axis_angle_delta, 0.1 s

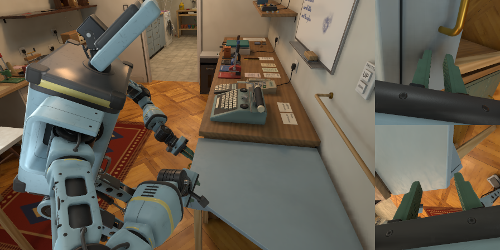R 385 -214 830, 35 46 -81, -48 -65 -58, 50. L 438 148 673, 72 -38 -57, -51 26 -82, 19. Base. Camera 312 -733 1459, 10 83 -55, 99 -14 -4

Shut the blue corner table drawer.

right position: 0.0 0.0 0.0
left position: 0.4 0.0 -0.1; rotation: 0.56 0.34 0.76 0.2; gripper: 1.9
base: 0.0 0.0 0.0
